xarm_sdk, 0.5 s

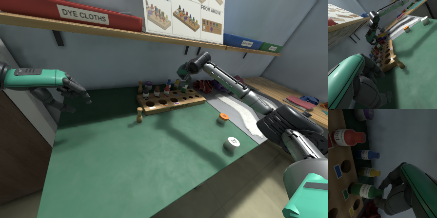R 716 -477 856, 23 -67 -71, 95 33 -1, 6, tips 15 31 124, 16 60 125, 7 45 62, -10 43 56, -22 42 51. L 580 35 867, 5 -43 -90, -11 89 -43, 21, tips 15 -22 124, 15 -71 125, 6 -44 75, -10 -40 66, -22 -39 59. Base. Head -28 20. Camera 245 -44 1107, 65 -44 -62, -44 -88 17
right.set_servo_cartesian([715.9, -476.5, 855.9, -179.3, 44.9, 109.5])
right.set_gripper_position(56)
right.move_thumb(15.1, 31.4, 123.8)
right.move_index(15.5, 60.1, 125.4)
right.move_middle(6.9, 45.4, 62.2)
right.move_ring(-10.1, 43.4, 55.7)
right.move_little(-21.9, 42.2, 50.9)
left.set_servo_cartesian([580.5, 34.5, 866.8, -154.4, -0.2, -172.8])
left.set_gripper_position(183)
left.move_thumb(15.1, -22.0, 124.4)
left.move_index(15.5, -71.3, 125.5)
left.move_middle(6.5, -44.0, 74.7)
left.move_ring(-10.0, -40.0, 65.8)
left.move_little(-21.7, -38.8, 59.4)
base.move(0.0, 0.0, 0.0)
head.move(-28.1, 20.1)

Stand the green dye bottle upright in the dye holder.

right.set_servo_cartesian([717.8, -478.5, 854.0, -178.9, 44.9, 109.8])
right.set_gripper_position(0)
right.move_thumb(17.0, 41.4, 120.8)
right.move_index(17.5, 50.2, 121.5)
right.move_middle(6.9, 45.4, 62.1)
right.move_ring(-10.3, 43.7, 55.5)
right.move_little(-21.6, 42.1, 50.9)
left.set_servo_cartesian([580.4, 34.6, 866.8, -154.3, -0.3, -172.8])
left.set_gripper_position(184)
left.move_thumb(15.2, -22.7, 124.4)
left.move_index(15.4, -71.1, 125.4)
left.move_middle(6.4, -43.9, 74.7)
left.move_ring(-10.0, -39.9, 65.9)
left.move_little(-21.5, -39.3, 59.3)
head.move(-28.0, 20.1)
